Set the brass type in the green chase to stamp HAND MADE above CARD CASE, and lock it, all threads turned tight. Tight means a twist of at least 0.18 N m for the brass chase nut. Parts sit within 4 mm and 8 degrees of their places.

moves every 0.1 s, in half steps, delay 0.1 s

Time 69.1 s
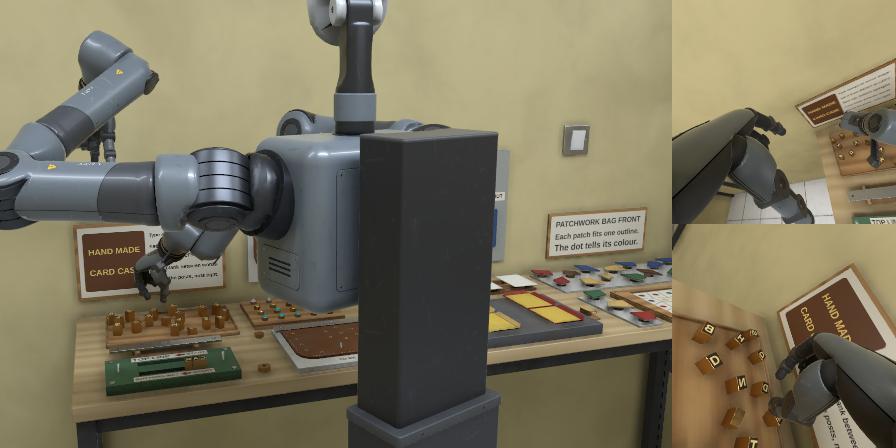C512 R393630652505594533412488546013t517526624i525567625m506544575r487540567e484535608 L385544592500600499563499422071t517513622i529395624m506456575r487460567e387541495

hold
hold
hold
hold
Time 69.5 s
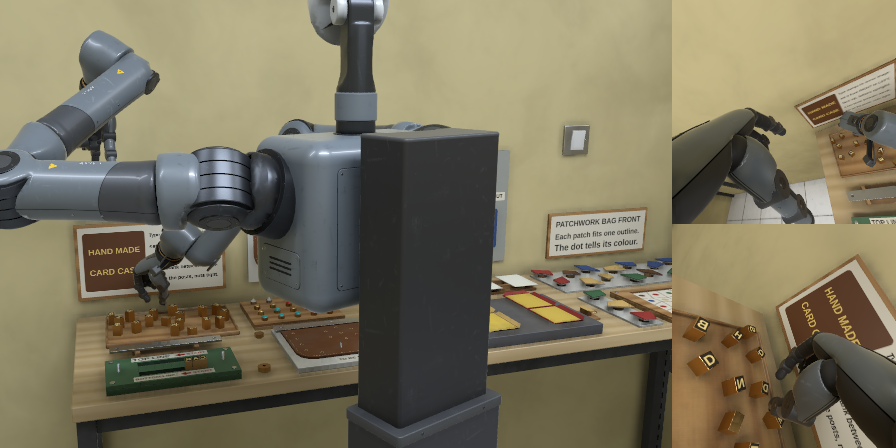C512 R393631653505594534412488546013t517526624i525567625m506544575r487540567e484536607 L386544592500600499563499422071t517513622i529395624m506456575r487460567e387541495

hold
R498506499497500501500
R496512499493500503500e505520508
R494520501486498503500e511532517
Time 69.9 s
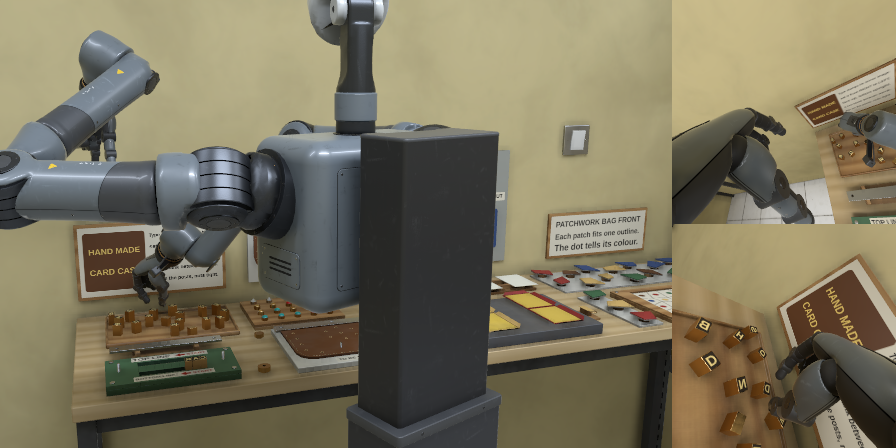C512 R392633652505595532412488547013t517526624i525567625m506544575r487540567e484538608 L386544592500600499563499422071t517513622i529395624m506456575r487460567e387541495

R495524504483498504500e515536517
R498522503485498505500e512532515
R501518503489500502500t500503500i500498500e509526508
R501510503494500501500t500505500i500496500e507520507
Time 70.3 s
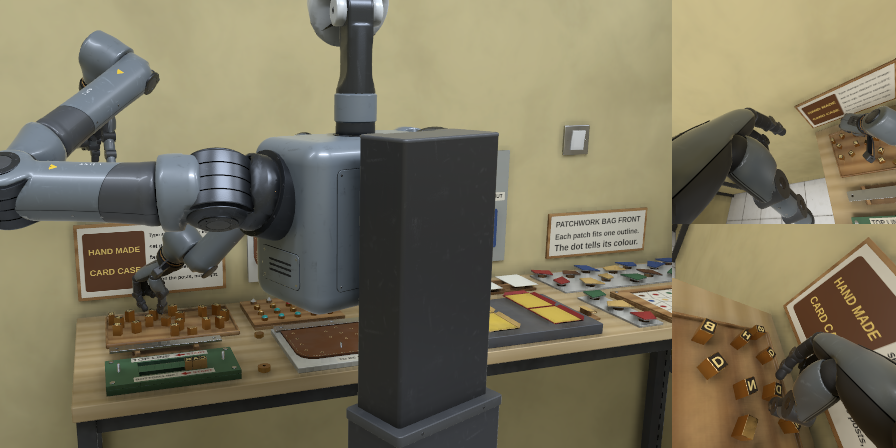C512 R391638653502598522412492547012t517526624i525566625m506544575r487540567e487545611 L386544592500600499563499422071t517513622i529395624m506456575r487460567e387541495

R500506500i500496500
Rt500504500i500496500
Rt500499500i500496500
Rt500499500i500495500
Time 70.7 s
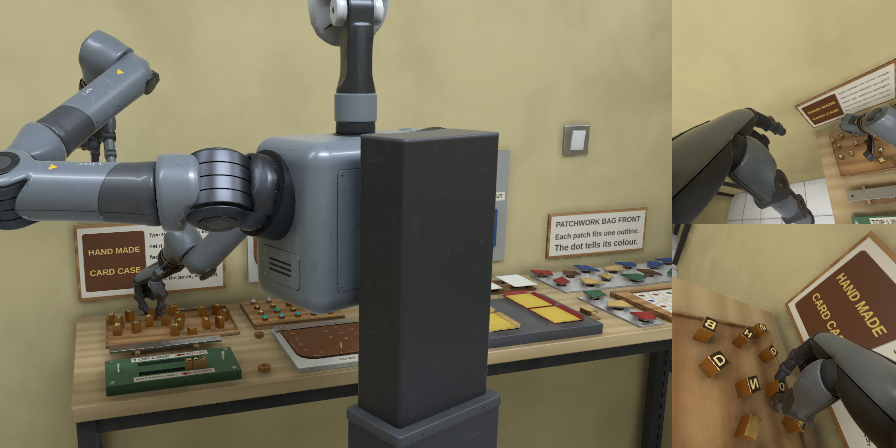C512 R391639653502598521412492547006t517530624i525562625m506544575r487540567e487546611 L386544592500600499563499422071t517513622i529395624m506456575r487460567e387541495

Rt500504499i500498499
Rt501510498i500496498m500500497r500500498
R501498498t501513497i499493497r500500497
R500488500i499491497m500500497r500500497
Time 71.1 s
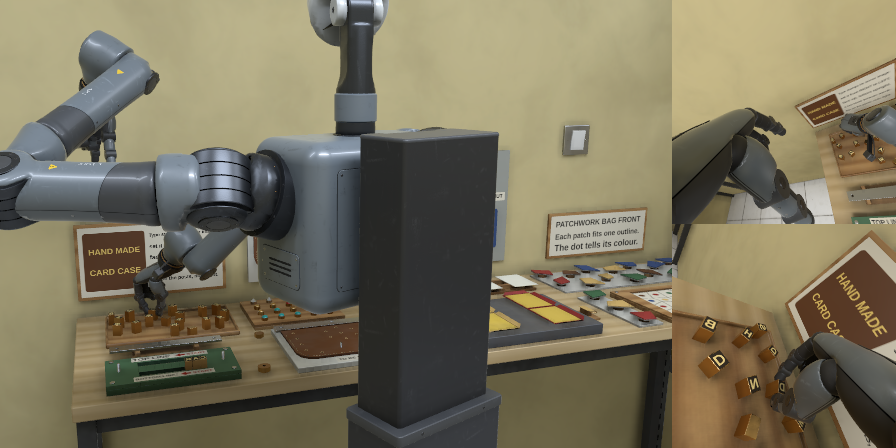C512 R391639653502598521412492547004t516532623i525561625m506544573r487540565e487546611 L386544592500600499563499422071t517513622i529395624m506456575r487460567e387541495

R501474498i499490497m500500497r500500497e508480513
R505454489500504500500m500500497r500500497e520464525
R512442474500508500500m500500497r500500497e528456535
R524448444501516503500m500500497r500500497e532452535 Le498500499
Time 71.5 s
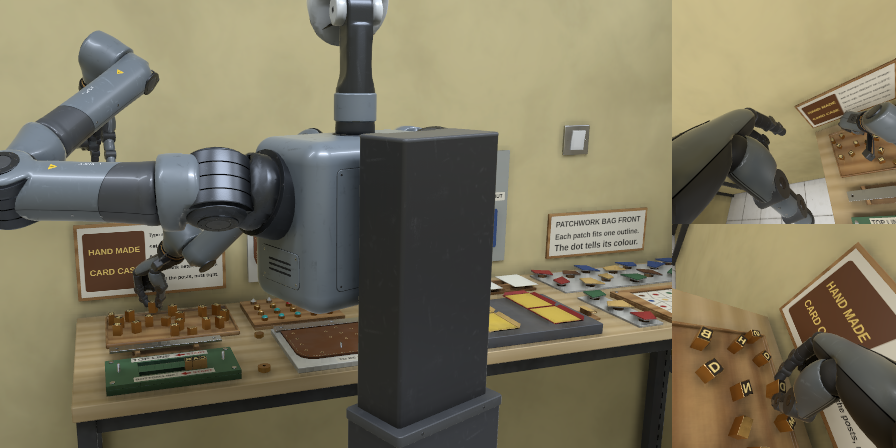C512 R393630650503598521413492549004t516532623i525561625m506544569r487540561e491540616 L385544592500600499563499422071t517513622i529395624m506456575r487460567e387541495

R535466413499524504500e522454521
R542482396501532506500t503510497m500500497r500501497e505462503
R544494392502540504500e492472487
R545502391502544504500m500500497e476488475
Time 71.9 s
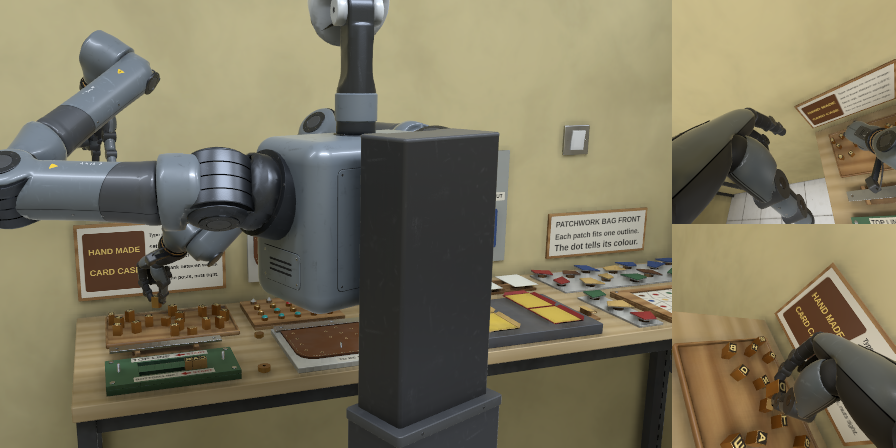C512 R401625630503598522427487567003t516532623i525561625m506544566r487541558e493531618 L386543592500600499563499422071t517513622i529395624m506456575r487460567e387541495

R545504391502546504500m500501498r500501499e470498469
R544502392502548504500e462504459
R545504394503550502500
R548504390503550502500
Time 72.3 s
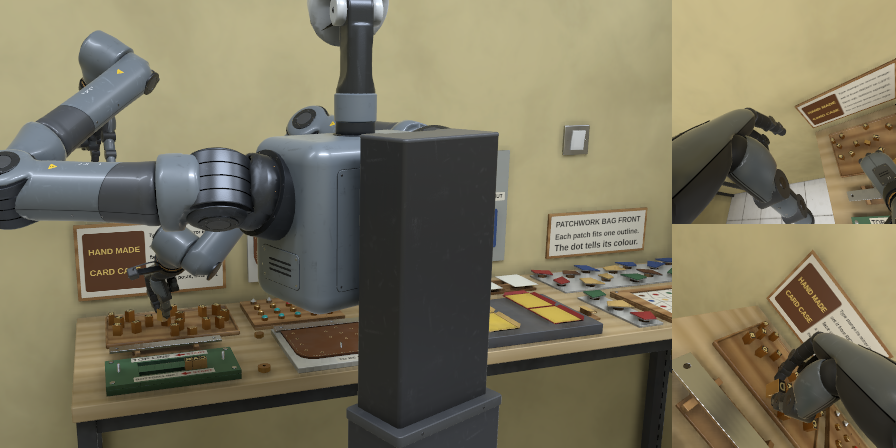C512 R410625608507597522455483588004t516532623i525561625m506545564r487542557e486532611 L386544592500600499563499422071t517513622i529395624m506456575r487460567e387541495

R546504389504548501500
R544504392504544501500e462528442
R545506394504540501500
R541512405504534501500e475554450
